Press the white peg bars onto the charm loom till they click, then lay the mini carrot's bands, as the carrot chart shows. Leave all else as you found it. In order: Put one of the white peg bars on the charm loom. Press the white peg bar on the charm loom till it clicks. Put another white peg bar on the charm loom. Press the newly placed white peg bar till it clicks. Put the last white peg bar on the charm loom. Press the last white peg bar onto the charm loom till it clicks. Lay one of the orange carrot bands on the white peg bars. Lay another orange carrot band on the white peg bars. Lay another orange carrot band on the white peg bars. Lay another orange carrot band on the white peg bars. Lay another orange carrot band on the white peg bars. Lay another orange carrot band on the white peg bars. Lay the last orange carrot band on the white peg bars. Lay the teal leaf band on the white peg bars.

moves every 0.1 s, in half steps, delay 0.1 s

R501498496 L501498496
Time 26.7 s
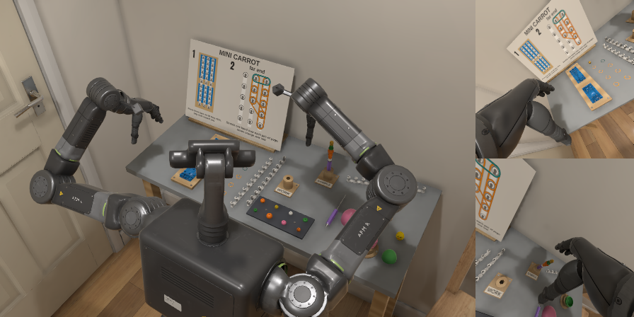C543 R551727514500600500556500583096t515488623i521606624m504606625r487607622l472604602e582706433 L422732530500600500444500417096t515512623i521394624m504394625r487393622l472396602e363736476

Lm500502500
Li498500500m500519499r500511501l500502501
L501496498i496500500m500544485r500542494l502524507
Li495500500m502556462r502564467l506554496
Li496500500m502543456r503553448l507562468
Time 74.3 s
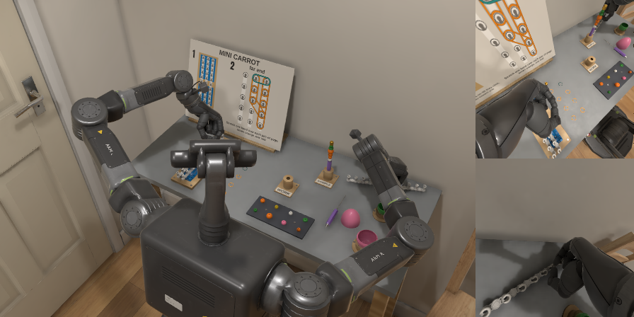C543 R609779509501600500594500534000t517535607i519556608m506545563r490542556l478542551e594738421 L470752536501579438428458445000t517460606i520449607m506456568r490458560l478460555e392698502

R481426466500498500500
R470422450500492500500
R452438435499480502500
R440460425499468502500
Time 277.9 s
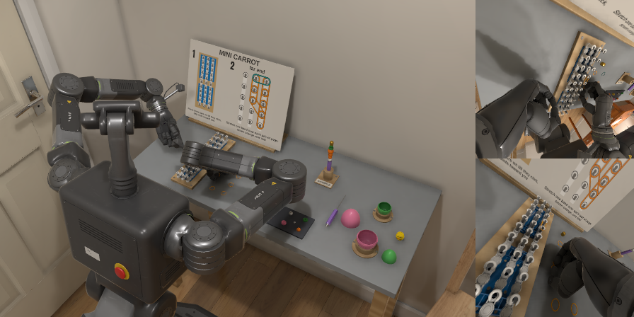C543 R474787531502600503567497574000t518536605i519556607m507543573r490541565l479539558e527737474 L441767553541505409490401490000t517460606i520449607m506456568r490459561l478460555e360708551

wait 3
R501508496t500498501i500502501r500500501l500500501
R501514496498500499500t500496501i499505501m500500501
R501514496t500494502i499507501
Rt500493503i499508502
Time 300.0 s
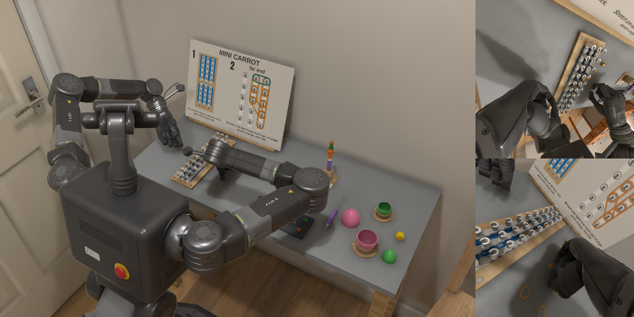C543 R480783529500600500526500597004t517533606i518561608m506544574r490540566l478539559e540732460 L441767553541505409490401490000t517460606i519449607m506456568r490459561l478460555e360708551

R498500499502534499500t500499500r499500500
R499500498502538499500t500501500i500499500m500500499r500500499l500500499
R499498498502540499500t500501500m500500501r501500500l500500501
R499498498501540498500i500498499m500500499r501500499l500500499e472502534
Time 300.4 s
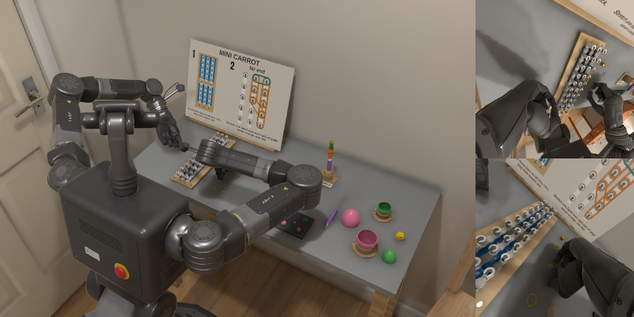C543 R480783529501600501548499588003t517534606i518560608m506543573r490540565l479539559e536734464 L441767553541505409490401490000t517460606i519449607m506456568r490459561l478460555e360708551

R500500500501540498500i500498500m500500501r500500501l500500501
R500500500501540498500i500499500
R499500498502540499500i500499500m500500499r500500499l500500499e471492529
R499498498502538499500t500499500m500500501r500500501l501500500e471476529
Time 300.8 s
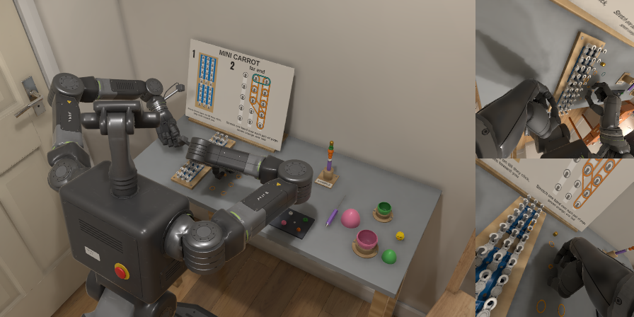C543 R479784529502600501570498571001t518535606i518559608m506543574r490540566l478539559e531735471 L441767553541505409490401490000t517460606i519449607m506456568r490459561l478460555e360708551

R501498498501536498500t500501499i500498499m500500499r500500499l501500499e472468527
R501500498500532500500t500501500i500499500m500500501r500500501l500500501e475470524
R501500498500524500500i500499500r500500499e481470517
R501502498500514500500t500501500i500499500m500500498r500501498l500500499e486476513
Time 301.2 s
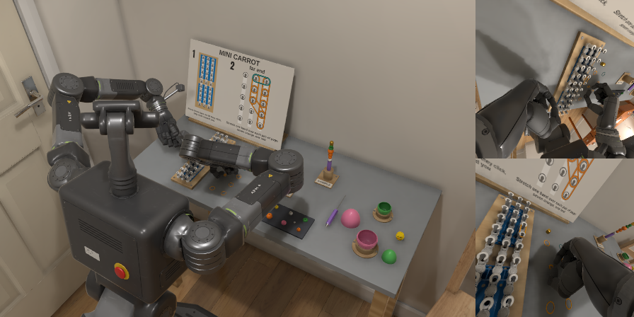C543 R479784529503600502585497553000t518536606i518558607m506543573r490540566l479539559e525730476 L441767553541505409490401490000t517460606i519449607m506456568r490459561l478460555e360708551

R501506498500506500500r500500497l500500498e490482507
R501506498500502500500m500501501r500500501l501500500
Rt500500501i500501501m500500502l500500501
hold
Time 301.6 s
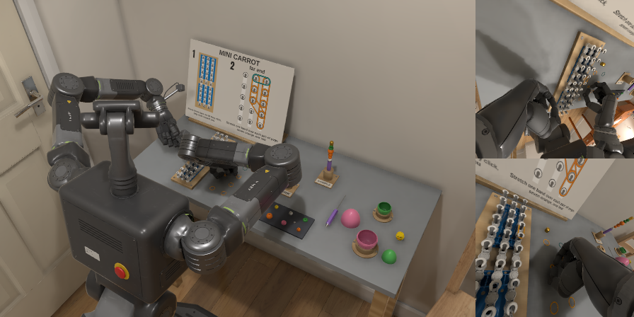C543 R479785529503600501587497549000t518536606i519557607m506543573r490540564l479539558e523726477 L441767553541505409490401490000t517460606i519449607m506456568r490459561l478460555e360708551

Rm500500501l500500501
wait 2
R502496499
R504496499
R504498499
R502502499
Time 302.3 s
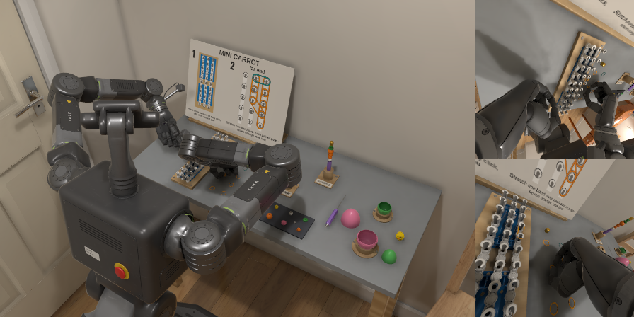C543 R480785530503600501587497549000t518536607i519558608m506543574r490540566l479539560e524726477 L441767553541505409490401490000t517460606i519449607m506456568r490459561l478460555e360708551

hold
R501502498
hold
hold
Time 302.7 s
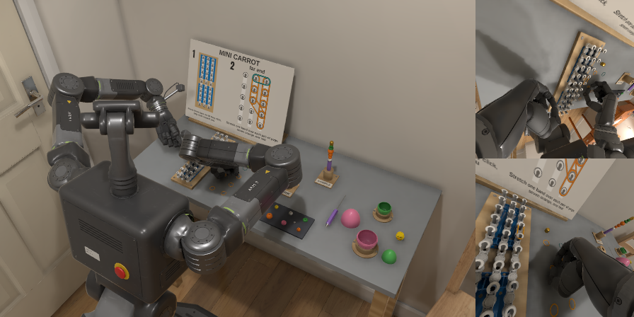C543 R480786530503600501587497549000t518536607i519558608m506543574r490540566l479539560e524726477 L441767553541505409490401490000t517460606i519449607m506456568r490459561l478460555e360708551

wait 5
R499500498
hold
hold
hold
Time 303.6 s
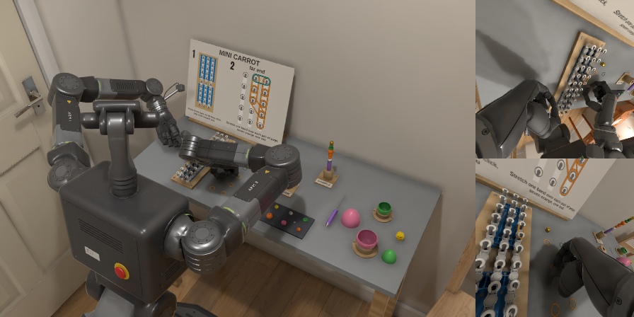C543 R480786530503600501587497549000t518536607i519558608m506543574r490540566l479539560e524726477 L441767553541505409490401490000t517460606i519449607m506456568r490459561l478460555e360708551

hold
R499498496t500505500i501495500
hold
R497498495i500494500
R497498497t500504500i500495499
Ri500495499
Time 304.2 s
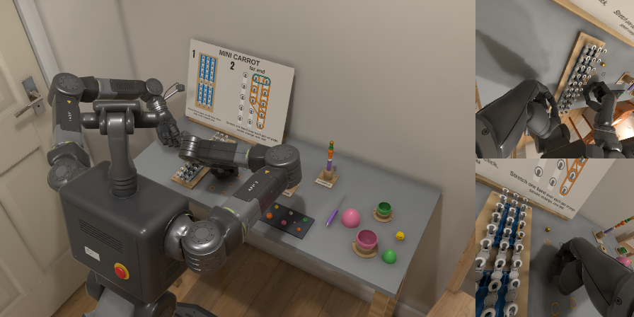C543 R479786529503600501587497549000t518540607i519553608m506543574r490540566l479539560e524726477 L441767553541505409490401490000t517460606i519449607m506456568r490459561l478460555e360708551

Rt500504499i501495498
Rt500505499
Rt500504499i500499499
Rt500503497i501496497m500500499r500500499l500500499
Rt500505496i501494496m500500497r500500497l500500497
Rl501500497
Rm500500497r500500497
Rm500500497r500500497l501501498
R501496496m500500497l500500498
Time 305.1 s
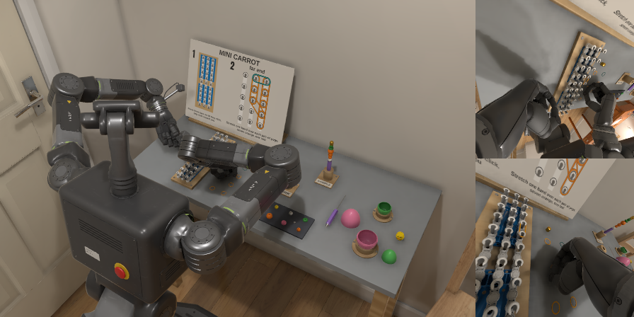C543 R479786529503600501587497549000t518542607i519552609m506543571r490540563l479539557e523727478 L441767553541505409490401490000t517460606i519449607m506456568r490459561l478460555e360708551

R501492498t500505497i501495497m500500497r500500497l500500498e498484501
R501486498m500500497r500501498l500501498e498474501
R498482499e495470503
R496480499499500504500t500504498e495476503
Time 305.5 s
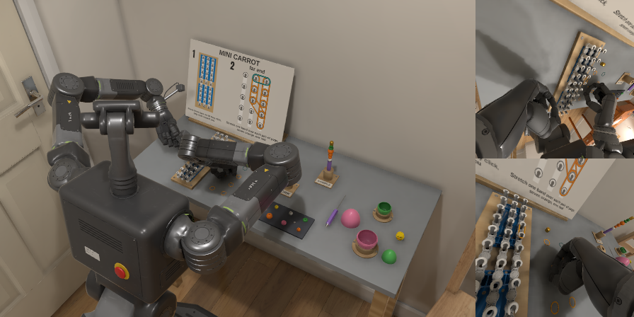C543 R479785529503600502587497549000t518542607i519552609m507544567r490540560l479540554e523724478 L441767553541505409490401490000t517460606i519449607m506456568r490459561l478460555e360708551

R493474502498500506500
R495476503496500505500m500500501l500499501
R498486501i501496498r499501501
hold
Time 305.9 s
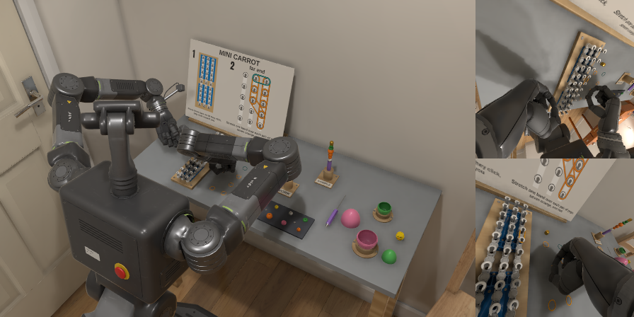C543 R478781530500600500587500549000t518542607i519552609m507544566r491541559l479541554e523720478 L441767553541505409490401490000t517460606i519449607m506456568r490459561l478460555e360708551

hold
hold
Rm500500501
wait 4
R499504496498500508500
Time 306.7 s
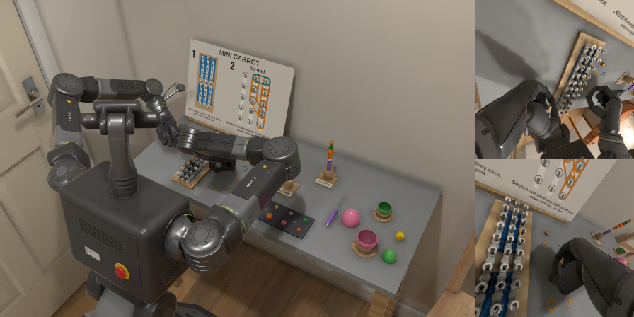C543 R478781530500600500587500549000t518542607i519552609m507544568r490542560l478540555e523720478 L441767553541505409490401490000t517460606i519449607m506456568r490459561l478460555e360708551

R500512494493500517500
R500518492490500520500
R500518492488500520500
R500512494492500514500
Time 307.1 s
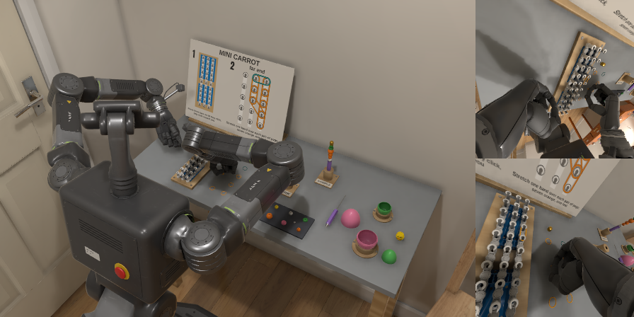C543 R477784529490599495587511548000t518542607i519552609m507544568r490542560l478540555e525722476 L441767553541505409490401490000t517460606i519449607m506456568r490459561l478460555e360708551

R501508498
R501506498499500502500
hold
R502502499
